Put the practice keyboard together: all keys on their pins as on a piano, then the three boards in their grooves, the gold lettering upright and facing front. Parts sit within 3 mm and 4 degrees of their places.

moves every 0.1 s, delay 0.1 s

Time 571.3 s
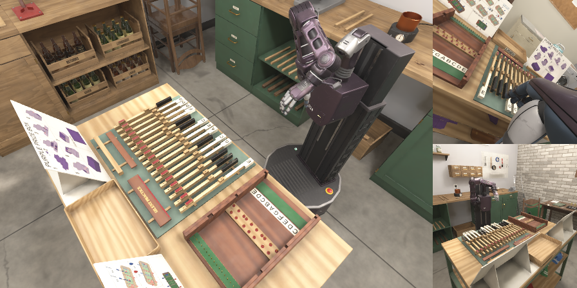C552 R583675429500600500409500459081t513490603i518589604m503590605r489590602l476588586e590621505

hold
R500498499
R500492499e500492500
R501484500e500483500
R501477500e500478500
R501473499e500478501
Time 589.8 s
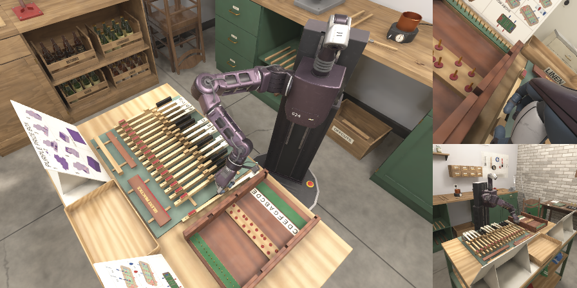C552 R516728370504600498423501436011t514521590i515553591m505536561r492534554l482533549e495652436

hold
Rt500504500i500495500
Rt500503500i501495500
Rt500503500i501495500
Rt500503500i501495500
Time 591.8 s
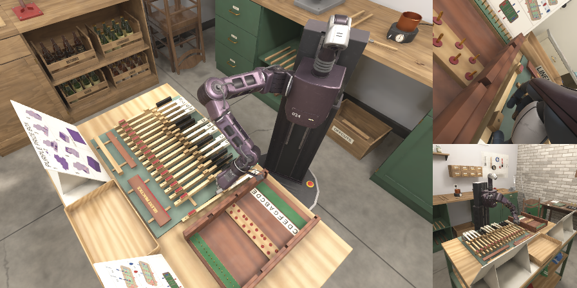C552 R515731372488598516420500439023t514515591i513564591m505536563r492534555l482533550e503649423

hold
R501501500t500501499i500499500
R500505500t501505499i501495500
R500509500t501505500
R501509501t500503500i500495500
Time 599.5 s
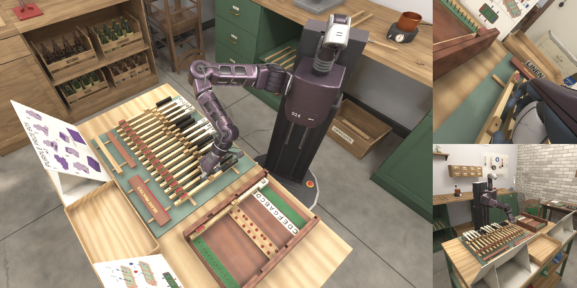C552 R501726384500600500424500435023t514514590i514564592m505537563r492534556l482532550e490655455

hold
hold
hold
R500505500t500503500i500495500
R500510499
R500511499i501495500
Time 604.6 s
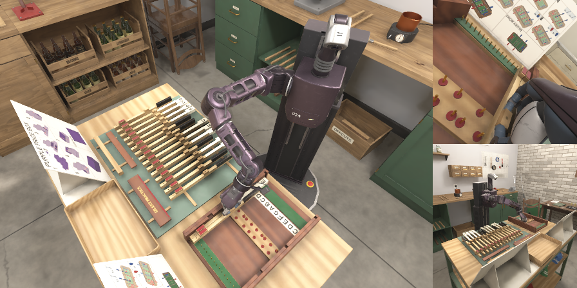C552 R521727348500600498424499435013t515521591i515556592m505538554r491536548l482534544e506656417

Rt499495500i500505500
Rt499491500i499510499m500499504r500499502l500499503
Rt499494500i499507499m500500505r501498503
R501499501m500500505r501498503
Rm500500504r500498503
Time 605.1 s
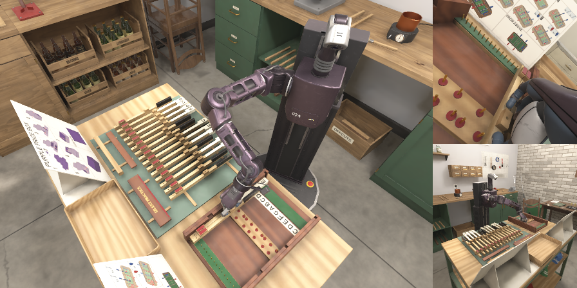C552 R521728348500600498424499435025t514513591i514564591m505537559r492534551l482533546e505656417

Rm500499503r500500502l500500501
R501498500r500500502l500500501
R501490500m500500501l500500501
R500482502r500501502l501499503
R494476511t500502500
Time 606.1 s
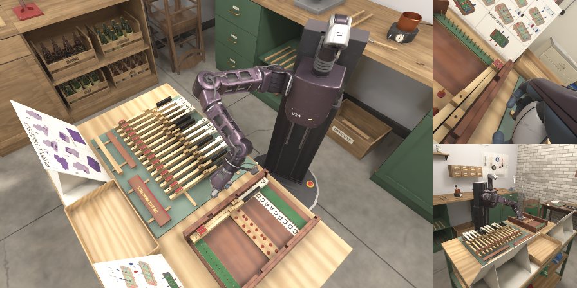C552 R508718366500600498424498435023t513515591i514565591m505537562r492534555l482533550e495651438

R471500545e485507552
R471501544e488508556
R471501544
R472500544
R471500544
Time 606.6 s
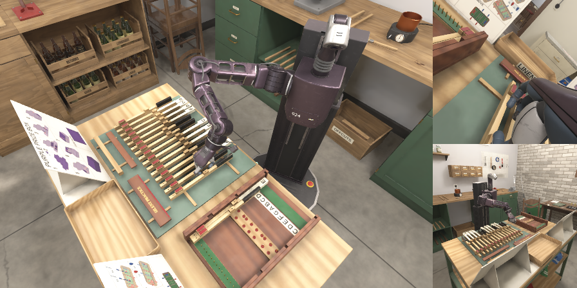C552 R492718390500600498424499435023t513515591i514565591m505537562r492534555l483533550e489656468

R470500545
R471501544
R471500544
R471500544e518523546
R470500544e521519541
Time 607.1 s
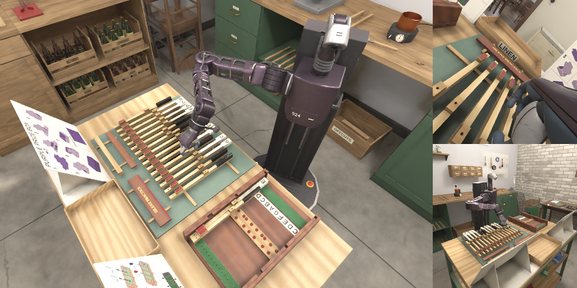C552 R474718416500600498424499435023t513515591i514565591m505537562r492534555l483533550e496670497

R470501545e522516536
R471500544501500500500e522516532
R471500543e520514525
R470501543e518510521
R470500543e516508517
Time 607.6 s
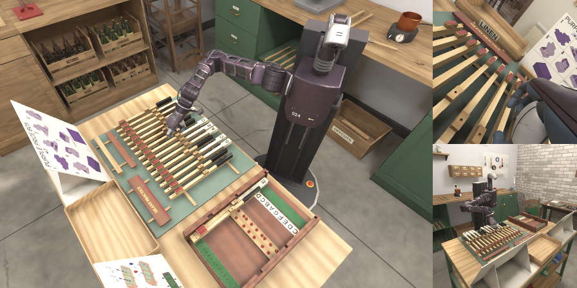C552 R457719440500600499424499435023t513515591i514565591m505537562r492534555l483533550e507678514

R471500543e513507513
R471500543e510503510
R471501543e507504506
R473506539
R477512534
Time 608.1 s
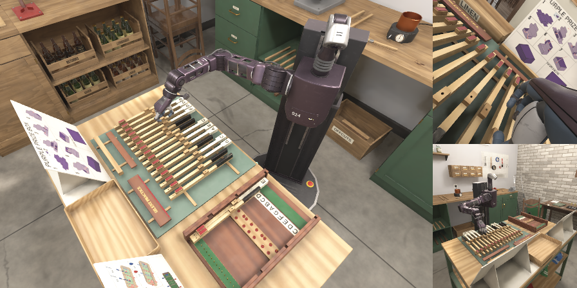C552 R443720461500600499424499435023t513515591i514565591m505537562r492534555l483533550e512681519

R486517521
R494517510
R498511502
hold
R501500499501500500500
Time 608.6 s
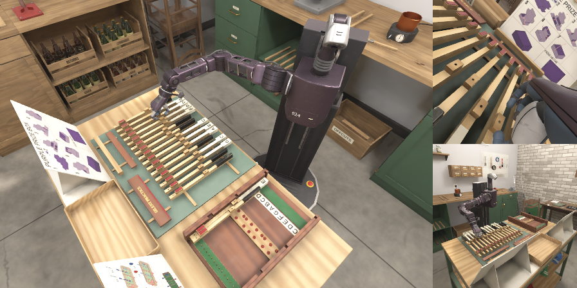C552 R439727467500600499424499435023t513515591i514565591m505537562r492534555l483533550e513681518

hold
R501500499t501504500i500495500
R501505499
R501509499501501501500i500495500
R500509499t500502500i501495500
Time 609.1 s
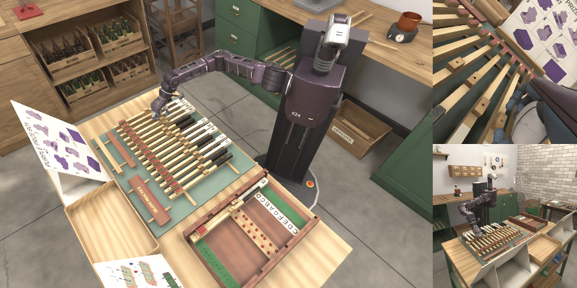C552 R439729467500600500423500436017t514518591i514560591m505537562r492534555l483533550e513681518

R501507499t500502500i501495500
R500504499t500502500i501495500
R501501499t500503499i500495500
Rt500502500i499500500
Rt500501499i500498499l500500499
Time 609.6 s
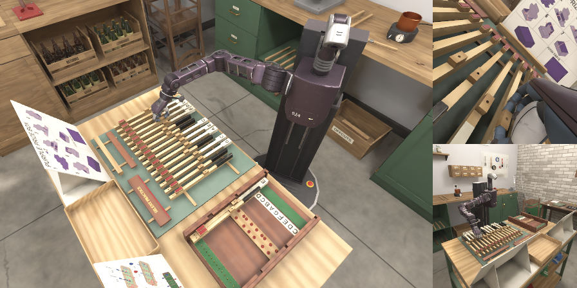C552 R439731467499600500423500436012t514521591i514555592m505537562r492534555l483533550e512681518

Rt501503499i501496498m500500497r500500497l500500498
hold
Rt500504498i501495498l500500498
Rm500500497r500500498l500500498
Rr500500498
Rt500503499m500500497r500500498l500500498
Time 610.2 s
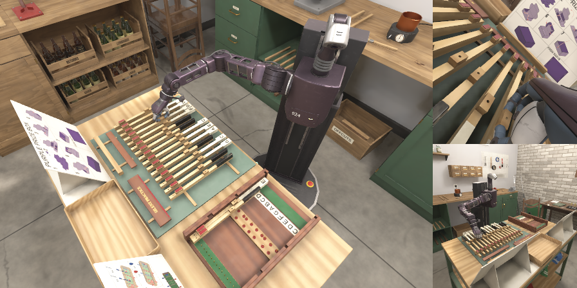C552 R439731467499600500423500436011t515522590i515554591m505537557r492534551l482533547e512681518

R500499498
Rm500500498r500501498l500501498
R500500498
hold
hold
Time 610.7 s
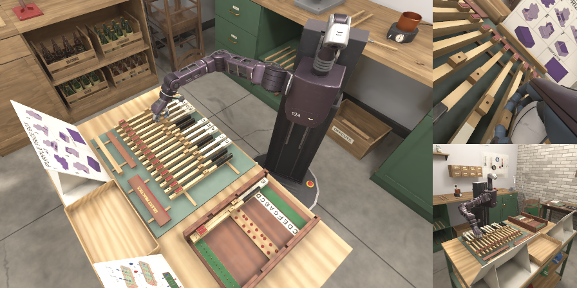C552 R439731467499600500423500436011t515522591i515554591m505537555r492535549l482534545e512681518

R501491499e500501500
R501480499
R502469498
R505463494
R513468482e498496499
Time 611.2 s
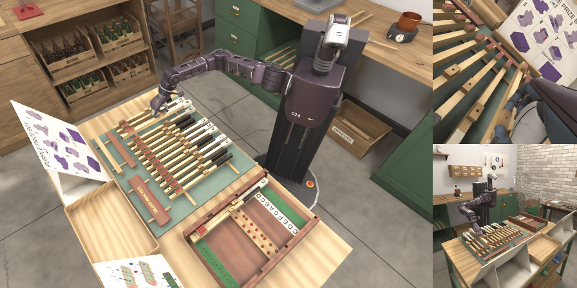C552 R440719466499600500423500436011t515522591i515555592m505537555r492535549l482534545e512679519

R522477470e496497497
R529487461e496499496
R533496457
R533499456
R534500456
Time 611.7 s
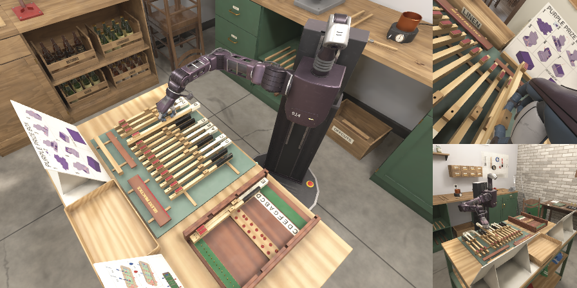C552 R454713446499600501423500436011t515522591i515555592m505537555r492535549l482534545e510678516

R534500456
R534500456e483494480
R533500456
R533499455
R534499455
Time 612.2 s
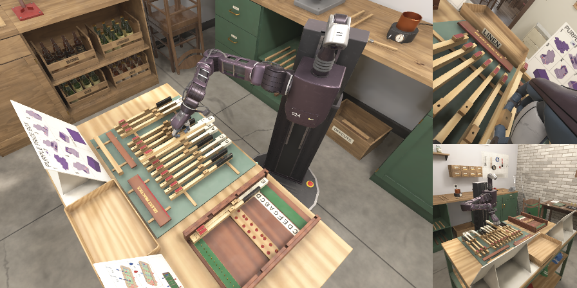C552 R474713420499600501423500436011t515522591i515555592m505537555r492535549l482534545e500672505

R534499456499499500500
R534500456
R534500456
R534499456
R534499456e490481444
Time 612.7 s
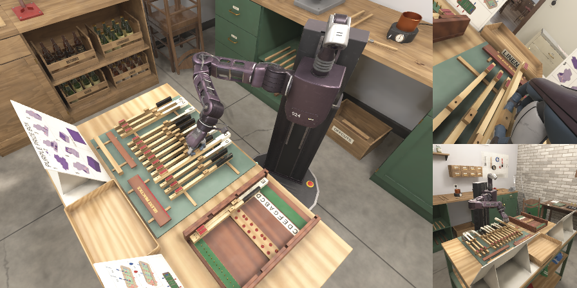C552 R490713399499600500424499435011t515522591i515555592m505537555r492535549l482534545e490663480

R533499456e495480442
R534499456e500482441
R535499456e507477439
R534499457e513474441
R533499458499500500500e519474444
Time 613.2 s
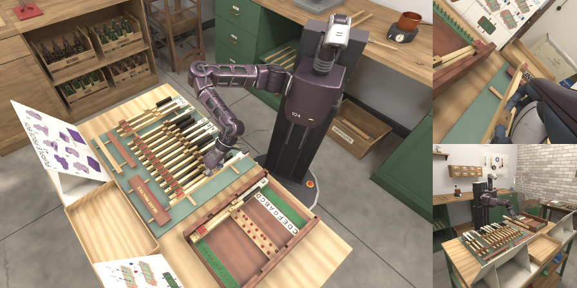C552 R509713374499600500424499436011t515522591i515555592m505537555r492535549l482534545e492651447

R534499457e523480445
R534498456e528482447
R534500457t499503499i501494498m500501499r499501499l500501499e530489451
R530506462e527500459
R526513468e523509465
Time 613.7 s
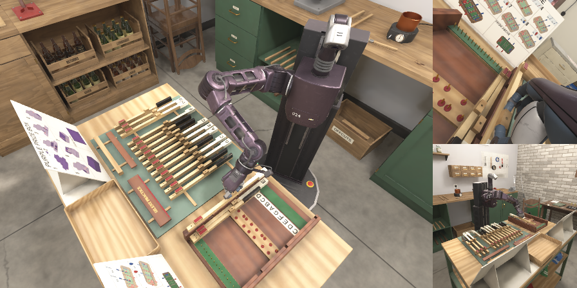C552 R526715351499600500424499436011t514522591i515554592m505538554r491536548l482535544e507644420

R517518480
R508518492
R502511499
hold
hold
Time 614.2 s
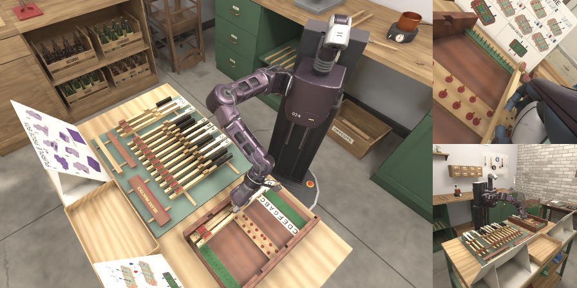C552 R529721347499600500424499435011t514522591i515554592m505538554r491536548l482535544e511649413

hold
hold
R501499502
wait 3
R499499502500501501500
R498498504501502501500
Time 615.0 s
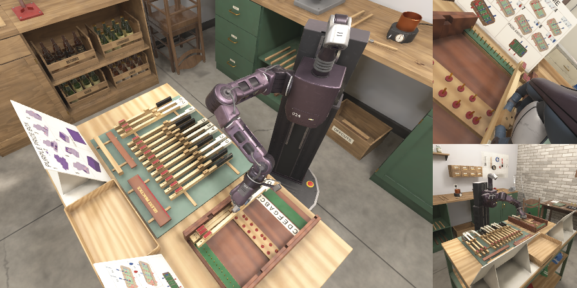C552 R529721348499600499423499436011t514522591i515554592m505538554r491536548l482535544e510649413

R498498505
R498500503501501500500
R499503502
R500506501501500499500
R501508500
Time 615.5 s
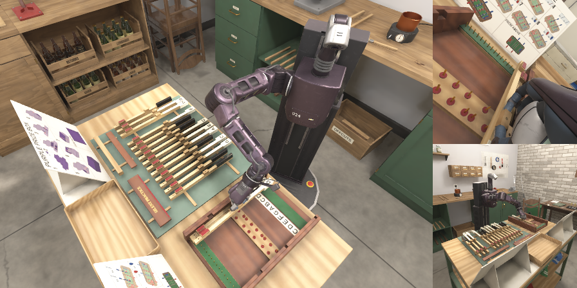C552 R528722349499600501422500437011t514522591i515554592m505538554r491536548l482535544e510650414

R502509500500500500500
R502510501499500501500
R502509501498500502500
R502506501
hold
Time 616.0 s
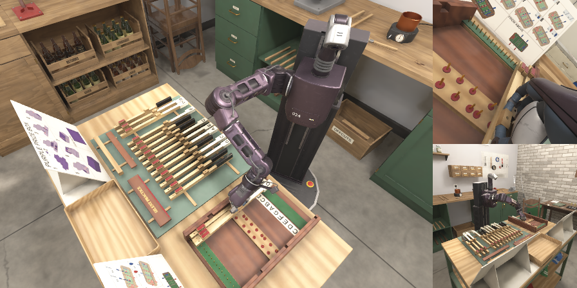C552 R528726349498600500422498437011t514522590i515555592m505538554r491536548l482535544e510652413

hold
R500500500500500500500
hold
R501500500
hold
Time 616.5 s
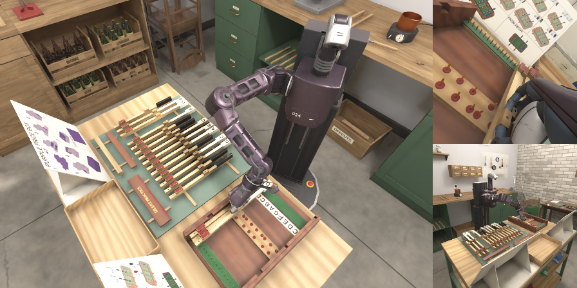C552 R528726349498600500422498437011t514522591i515554592m505538554r491536548l482535544e510652413

R501499500
hold
hold
hold
hold
R501501501t500502499i500497499
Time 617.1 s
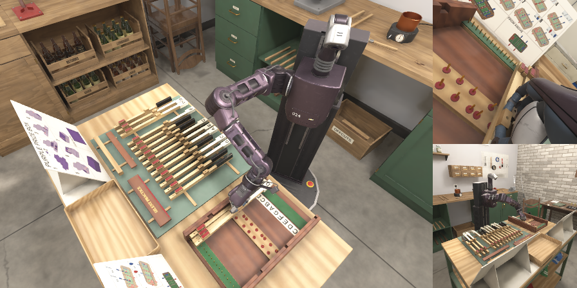C552 R528726349498600500422498437011t514522591i515554592m505538554r491536548l482535544e510652413

R501504502t500500499i500499500
R501504502t500498500i500502500
R501504502t499495501i500504500
Rt499491501i499510500m500499502r500500501l500500501
Rt499489501i499510499m500499505r500499504l500499503
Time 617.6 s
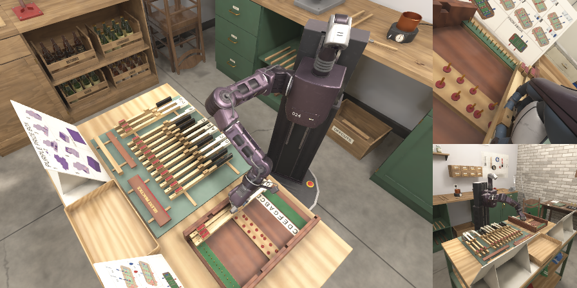C552 R528726349498600499422498437013t514521589i515557592m505538554r491536548l482535544e510652413

R501503501t498489501i498509499m500500505
Rt499490502i499503500m500500505r500500503l501498504
Rt500491501i500499500m500500504r500500502
Ri500497501l501499502
R502500502t500492500i500498500r500500502l500500502
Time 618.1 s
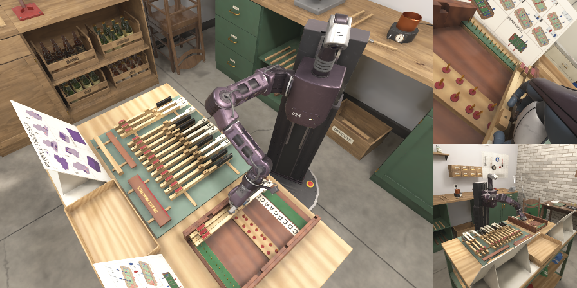C552 R528726349498600499422498437025t513514591i513565591m505537562r491535553l482533549e510652413

R502491502
R497483507t500494500r500500501
R488477517t501503500r500499501
R479481528t501506499e480485532
R472491536500499500500t501507499e476491540
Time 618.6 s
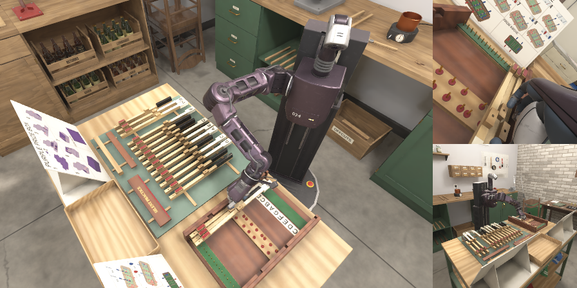C552 R523718356498600499422498437028t514510591i513565591m505537562r491534555l482533550e504647421

R468499541e474499546
R467501543501499499500t500502500e475503551
R467501543t499501500e478507554
R468501541e482509555
R469505540e485517556
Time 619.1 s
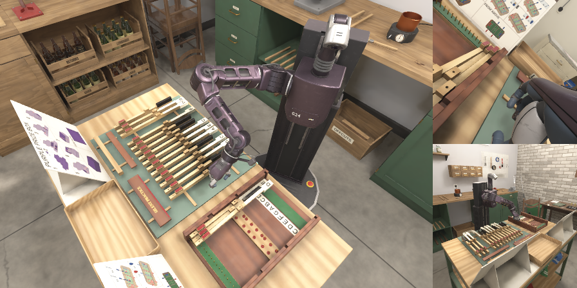C552 R505718378499600499423499436023t513515590i513565591m505537562r491534555l482533550e492649449

R472510537501500499500e489523554
R479515528e493526542
R489519516
R496515505
R500507500
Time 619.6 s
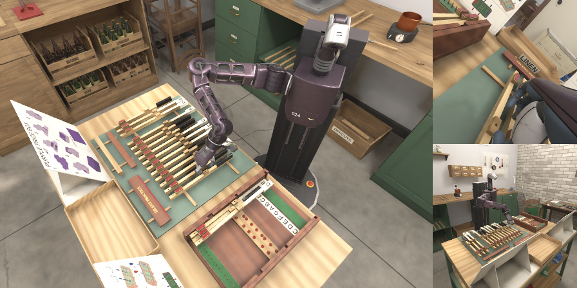C552 R495725391500600500424500436023t513515590i513565591m505537562r491534555l482533550e489659465

hold
hold
hold
R501505500t501504500i501495500
R502510500
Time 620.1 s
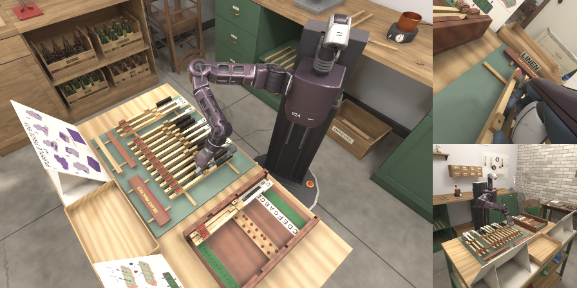C552 R495727391500600500423500436022t513516590i514563591m505537562r491534555l482533550e489660465

R502510500i500495500
R501507499t500502500i500495500
R500504499t500502500i500495500
R501501500t500502500i501495500
Rt500503500i500495500
